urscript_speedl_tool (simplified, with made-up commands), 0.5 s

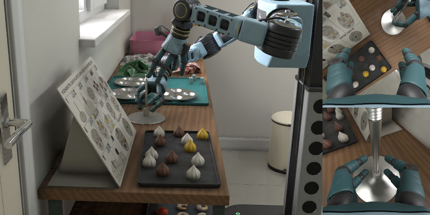R -53 507 1649, -38 57 -72, -88 0 47, 35, tips 19 -26 131, 19 26 131, -19 26 132, -19 -26 131. L 21 344 1475, -27 94 21, 62 0 79, 112, tips 19 64 132, 19 -64 132, -19 -64 132, -19 64 132. Base. Camera 564, 0 30 95, 100 -1 0

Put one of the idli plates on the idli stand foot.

right: speedl(in_tool([-0.038, 0.005, -0.091, 0.03, -0.02, -0.04]), a=5)
right: rq_move(144)
right: set_thumb([0.000, -0.023, -0.001])
right: set_index([0.000, 0.021, 0.000])
right: set_middle([0.000, 0.021, 0.000])
right: set_ring([0.000, -0.022, -0.001])
left: speedl(in_tool([0.057, 0.154, 0.083, -0.12, 0.11, 0.22]), a=5)
left: rq_move(98)
left: set_thumb([0.000, -0.007, -0.002])
left: set_index([0.000, 0.009, -0.003])
left: set_middle([0.000, 0.009, -0.003])
left: set_ring([0.000, -0.009, -0.003])
set_base([0.000, 0.000, 0.000])
